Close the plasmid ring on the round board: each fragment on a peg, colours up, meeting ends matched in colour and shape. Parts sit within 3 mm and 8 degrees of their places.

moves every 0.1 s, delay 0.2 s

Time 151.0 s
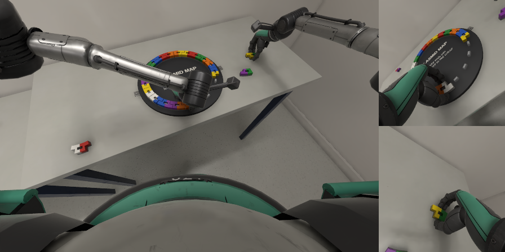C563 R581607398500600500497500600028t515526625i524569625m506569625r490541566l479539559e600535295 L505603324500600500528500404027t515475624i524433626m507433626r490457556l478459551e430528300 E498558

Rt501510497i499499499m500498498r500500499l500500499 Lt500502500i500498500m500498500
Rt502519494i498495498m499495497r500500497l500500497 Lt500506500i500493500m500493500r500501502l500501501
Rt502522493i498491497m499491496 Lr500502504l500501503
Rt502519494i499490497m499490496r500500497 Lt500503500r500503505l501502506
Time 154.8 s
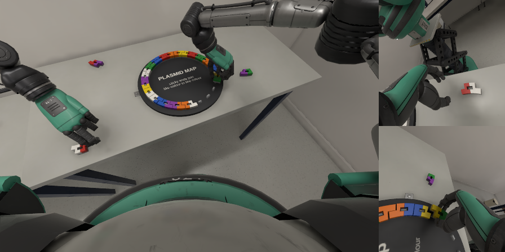C563 R533598355500600500599500487025t515528624i523568625m507567625r490542556l478541551e569525307 L423594287502600501439500579047t515484624i524422626m507422625r490460566l479461559e376528236 E498558

L485511494499514502500
L494509497499506502500
L498506499
hold
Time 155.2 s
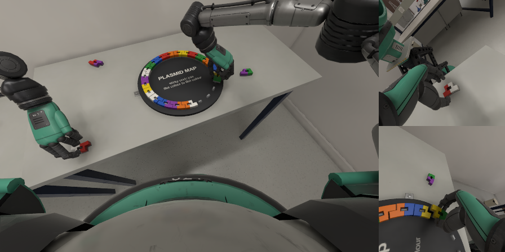C563 R533598355500600500599500487025t515528624i523568625m507567625r490542556l478541551e569525307 L414599283501600500465500594047t515484624i524422626m507422625r490460566l479461559e376528236 E498558

L500500500
hold
hold
R500500500 L500501499500499500500
R498500501 L500503497500498500500
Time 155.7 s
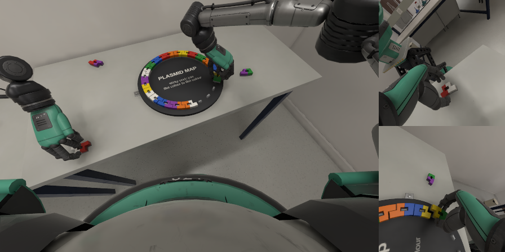C563 R533598355500600500599500487025t515528624i523568625m507567625r490542556l478541551e569525307 L414600283500600500466500594047t515484624i524422626m507422625r490460566l479461559e376528237 E498558

R498501501 L500504497500497500500
R499503500 L500504498
R500504500 L500504499t500498500i500501500
R500505500 L500504500t500493500i499504500m499503500r500500499l500500499
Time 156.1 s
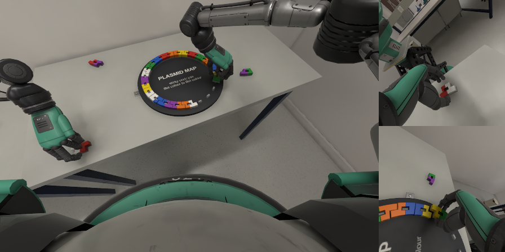C563 R533599355500600500599500487025t515528624i523568625m507567625r490542556l478541551e568525307 L414601282500600500463500593047t515484624i524422626m507422625r490460566l479461559e376528236 E498558

R500505500 L500504500t500498500i500502500m500502500r500500501l500500501
R500505500 L500505500t500496500i500502500m500502500r499500500l500500501
R500505501 L500505500t500502500m500501500r500500501l500500501
R500505501 L500504500
